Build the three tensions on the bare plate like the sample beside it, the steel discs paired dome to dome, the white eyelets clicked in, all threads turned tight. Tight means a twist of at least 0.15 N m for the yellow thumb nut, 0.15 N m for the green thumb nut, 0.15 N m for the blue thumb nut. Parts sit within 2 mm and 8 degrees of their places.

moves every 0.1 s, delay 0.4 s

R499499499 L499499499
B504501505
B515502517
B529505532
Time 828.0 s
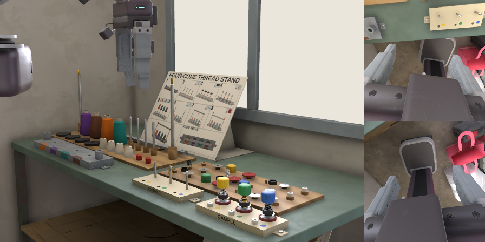C510 R480510474501600500542500409094e446398447 L471526564501600500542500409094e432415541

B542508545
B549509553
B551510556
B548509553
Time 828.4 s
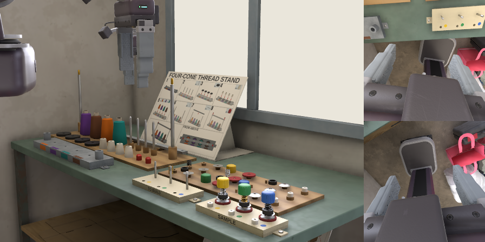C510 R481510478501600501545500411094e449398449 L470525568501600501545500411094e433416544

B541508545
B529505532
B515503517
hold
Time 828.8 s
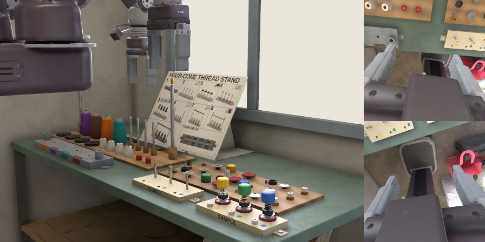C510 R497511507500600500558500419094e466398470 L472526594500600500559500419094e436416561

hold
hold
hold
hold
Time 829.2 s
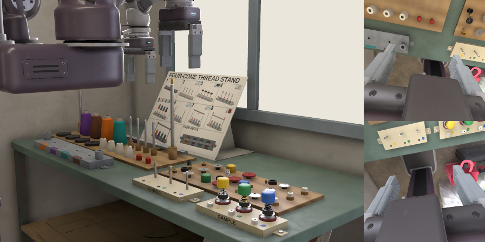C510 R501510522501600500565499424094e476397485 L469526606500600500565500424094e437415573

hold
hold
hold
hold
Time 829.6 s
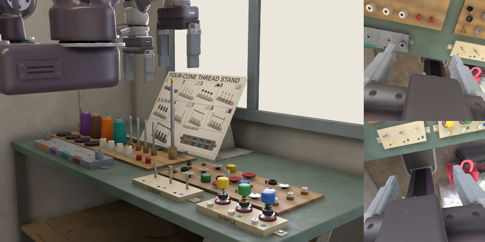C510 R501510520501600500565500424094e476398485 L469526605500600501565500424094e437415573

R502504501500500500460 L493497501
R507510505500500500460 L486494504
R513518511500500500460 L473490507
R518525515 L461486510
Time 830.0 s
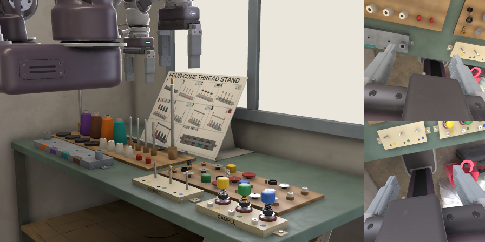C510 R501510521501600500565500424094e476398485 L469526605500600500565500424094e437415573

R521531518 L456484511
R523534519501500499469 L457484510
R525536520 L467488507
R526536521 L479492504
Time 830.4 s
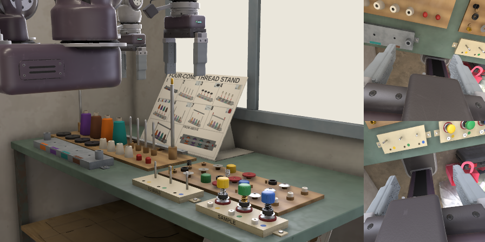C510 R505516524500600500565500424094e480401490 L460523608501600501565500424094e433413573

R524534519501499500500 L490496501
R521530516 L497498500
R516521511
R509512507
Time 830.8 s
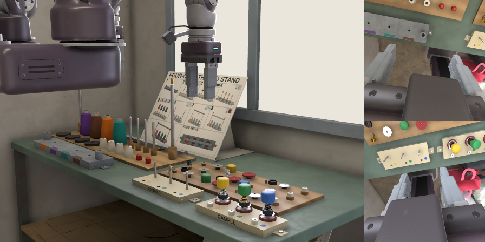C510 R514529532500600500565500424052e491413503 L446517612501600501565500424094e422407572

R504504503
hold
hold
hold
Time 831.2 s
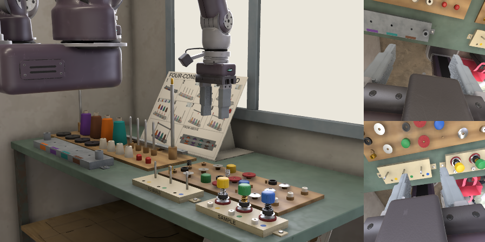C510 R523543539499600500565500424052e500425511 L444517613500600501565500424094e421407572

hold
hold
L499498498
hold
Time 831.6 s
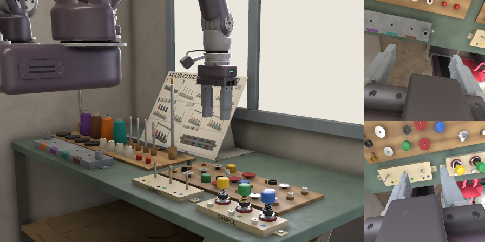C510 R524544540500600500565500424052e501427512 L443517613500600501565500424094e421407572

hold
hold
hold
R499503499e500504501 L500503499e500504501
R499509499e500511501 L500509499e500511501
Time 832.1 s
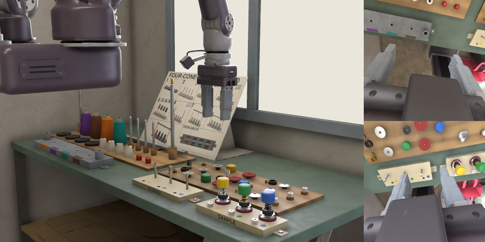C510 R524544540500600500565500424052e501427512 L443516612500600501565500424094e420407572

R500516499e500518501 L500517499e500518501
R500522499e501523501 L499523499e501522502
R500525499e501525502 L499524498e501523503
R500523499e501523502 L500522499e501522502
R499520498e501521501 L500520499e501521501
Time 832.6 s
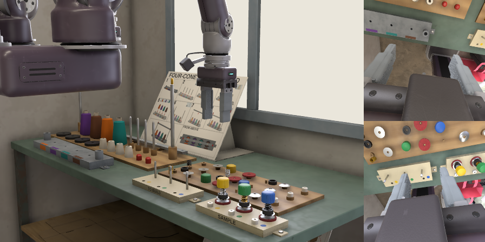C510 R524546540500600500565500424052e501428512 L443518612500600501565500424094e421409572

R499518498e500520500 L499518499e500520500
R499519499e500521500 L499518498e500520500
R499519499e500521501 L500519498e500521500
R500519499e500520501 L500519499e500521500
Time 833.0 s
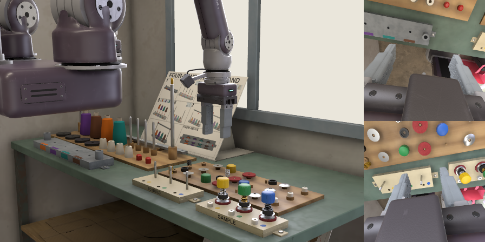C510 R524555540500600500565500424052e501438512 L443528612500600500565500424094e421418573

R500519499e500521500 L500518500e500520501
R500519499e500521500 L500519499e500520501
R500516499e499518500 L499516499e499519499
R499510499e498513498 L499510499e498515497
